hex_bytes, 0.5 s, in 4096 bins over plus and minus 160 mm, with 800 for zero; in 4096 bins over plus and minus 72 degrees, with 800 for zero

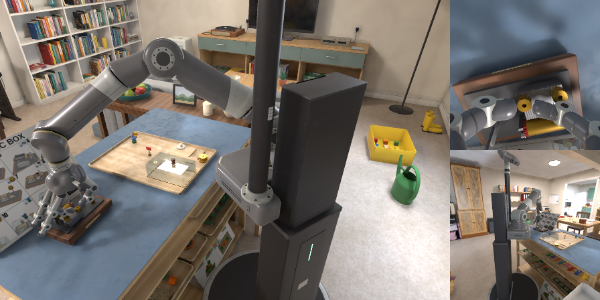R -498 693 721, 0 100 0, -62 0 -78, 19, tips 0 -22 157, 30 124 158, 0 20 160, -30 121 160. Base. Camera 1566, 0 54 84, 100 0 0

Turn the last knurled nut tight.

7FE8057FF8068065EDF2380082680280080D7EE8007B6802800800800800800800
